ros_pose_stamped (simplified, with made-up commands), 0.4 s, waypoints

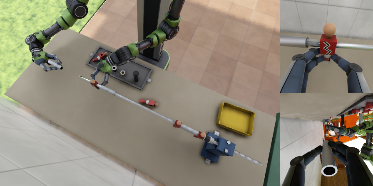R 651 -281 127, 1 100 0, -100 1 0, 12, tips 0 -16 144, 12 12 146, -12 14 147. L 644 -19 96, 94 0 -34, 0 -100 0, 13, tips 0 17 145, 12 -15 147, -12 -10 147. Base. Camera 838 361 889, -31 -16 -94, -45 89 -1
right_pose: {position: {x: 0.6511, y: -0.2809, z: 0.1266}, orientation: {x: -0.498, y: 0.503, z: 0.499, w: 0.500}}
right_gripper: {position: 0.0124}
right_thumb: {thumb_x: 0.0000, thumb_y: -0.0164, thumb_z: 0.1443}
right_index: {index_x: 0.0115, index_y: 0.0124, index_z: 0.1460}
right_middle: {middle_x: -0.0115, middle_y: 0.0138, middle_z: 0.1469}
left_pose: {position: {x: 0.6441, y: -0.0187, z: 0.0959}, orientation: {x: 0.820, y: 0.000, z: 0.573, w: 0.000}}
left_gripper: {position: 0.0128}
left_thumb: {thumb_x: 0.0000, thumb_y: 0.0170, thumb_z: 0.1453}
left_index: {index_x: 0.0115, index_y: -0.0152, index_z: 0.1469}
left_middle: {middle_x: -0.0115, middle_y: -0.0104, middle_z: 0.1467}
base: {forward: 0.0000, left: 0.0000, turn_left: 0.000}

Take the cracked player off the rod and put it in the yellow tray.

right_pose: {position: {x: 0.6510, y: -0.2814, z: 0.1265}, orientation: {x: -0.498, y: 0.503, z: 0.499, w: 0.500}}
right_gripper: {position: 0.0000}
right_thumb: {thumb_x: 0.0000, thumb_y: -0.0053, thumb_z: 0.1403}
right_index: {index_x: 0.0115, index_y: 0.0043, index_z: 0.1430}
right_middle: {middle_x: -0.0115, middle_y: 0.0009, middle_z: 0.1419}
left_pose: {position: {x: 0.6392, y: -0.1511, z: 0.0971}, orientation: {x: 0.819, y: -0.002, z: 0.573, w: 0.001}}
left_gripper: {position: 0.0002}
left_thumb: {thumb_x: 0.0000, thumb_y: 0.0034, thumb_z: 0.1398}
left_index: {index_x: 0.0115, index_y: -0.0036, index_z: 0.1423}
left_middle: {middle_x: -0.0115, middle_y: 0.0000, middle_z: 0.1423}
